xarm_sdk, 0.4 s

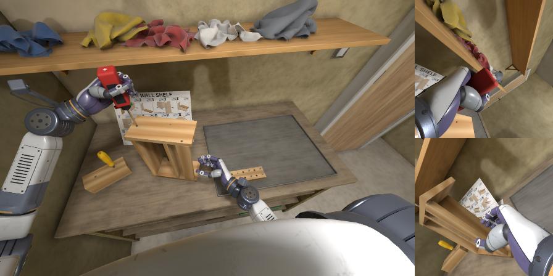R 414 -60 171, 38 92 -8, 92 -38 1, 38, tips 15 20 125, 21 73 125, 4 73 125, -13 75 122, -28 76 109. L 533 102 504, -23 -97 11, -97 22 -12, 0, tips 19 -40 119, 21 -53 120, 6 -43 118, -11 -42 111, -27 -61 110. Base. Head -14 52. Camera 120 -19 737, 60 -15 -79, -24 -97 0
right.set_servo_cartesian([413.6, -60.3, 171.4, 175.3, -85.2, 72.1])
right.set_gripper_position(333)
right.move_thumb(14.8, 20.5, 124.7)
right.move_index(21.2, 73.2, 125.4)
right.move_middle(3.6, 73.0, 125.3)
right.move_ring(-12.7, 74.6, 122.0)
right.move_little(-27.5, 75.7, 109.1)
left.set_servo_cartesian([532.8, 102.0, 504.4, -47.3, -80.6, 124.0])
left.set_gripper_position(0)
left.move_thumb(19.3, -40.4, 118.9)
left.move_index(20.7, -53.4, 120.2)
left.move_middle(5.8, -43.0, 118.1)
left.move_ring(-11.5, -42.1, 110.9)
left.move_little(-27.2, -61.2, 109.8)
base.move(0.0, 0.0, 0.0)
head.move(-13.9, 52.1)

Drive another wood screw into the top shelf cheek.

right.set_servo_cartesian([417.6, -58.9, 169.6, 176.5, -85.1, 70.9])
right.set_gripper_position(332)
right.move_thumb(14.9, 20.5, 124.7)
right.move_index(21.2, 73.0, 125.5)
right.move_middle(3.6, 73.2, 125.3)
right.move_ring(-12.7, 74.4, 122.0)
right.move_little(-27.4, 75.5, 109.1)
left.set_servo_cartesian([535.3, 102.8, 493.7, -37.6, -80.9, 113.5])
left.move_thumb(20.2, -79.0, 93.8)
left.move_index(20.0, -34.0, 111.9)
left.move_middle(5.4, -40.5, 116.9)
left.move_ring(-11.2, -40.5, 109.8)
left.move_little(-22.6, -56.6, 108.8)
base.move(0.1, 0.0, 0.0)
head.move(-13.8, 52.0)
